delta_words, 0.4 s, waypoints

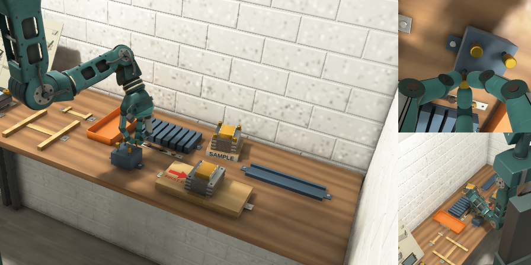R -120 714 1114, 0 100 0, -81 0 58, 8, tips 0 -13 153, 10 6 153, -10 6 153. Base. Camera 794, 5 52 85, 100 -9 0

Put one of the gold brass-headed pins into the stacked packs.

R right 14 up 51 near 12 tipaway 0 close 8t500510495i491494495m509494495 B500500500
